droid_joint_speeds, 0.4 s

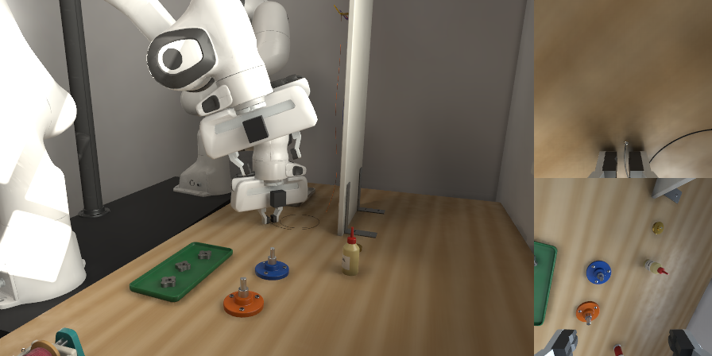R joints 20 -19 -2 158 -2 21 94, 478 -226 991, 31 10 -95, 91 25 33, 80. L joints 11 27 31 136 -34 24 27, 401 4 794, 0 0 -100, 69 72 0, 10. Camera 688 -840 1118, -32 92 -24, 94 33 0

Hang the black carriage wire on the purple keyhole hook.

[0.00, 0.00, 0.00, 0.00, 0.00, 0.00, 0.00, 0.00, 0.01, 0.02, -0.02, -0.01, -0.02, -0.01, 0.01, 1.00]
